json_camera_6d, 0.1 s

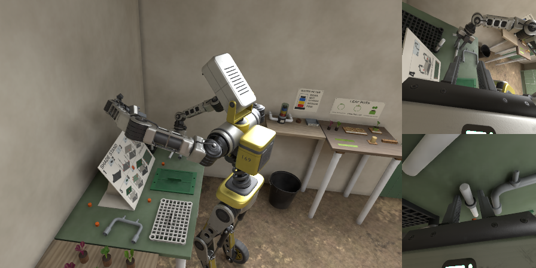R -174 88 1770, -18 98 11, 96 20 -19, 34. L -323 -92 1405, 45 15 88, 89 -19 -42, 34. Base. Camera 1073, 6 -83 -55
{"right": {"position": [-0.174, 0.088, 1.770], "rotation": [0.208, -0.074, 0.975, 0.962, 0.196, -0.191], "gripper": 0.034}, "left": {"position": [-0.323, -0.092, 1.405], "rotation": [-0.108, -0.969, 0.223, 0.889, -0.195, -0.415], "gripper": 0.034}, "base": [0.000, 0.000, 0.000]}

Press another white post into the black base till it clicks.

{"right": {"position": [-0.174, 0.088, 1.771], "rotation": [0.208, -0.075, 0.975, 0.962, 0.197, -0.190], "gripper": 0.034}, "left": {"position": [-0.323, -0.092, 1.405], "rotation": [-0.108, -0.969, 0.222, 0.888, -0.195, -0.416], "gripper": 0.034}, "base": [0.000, 0.000, 0.000]}
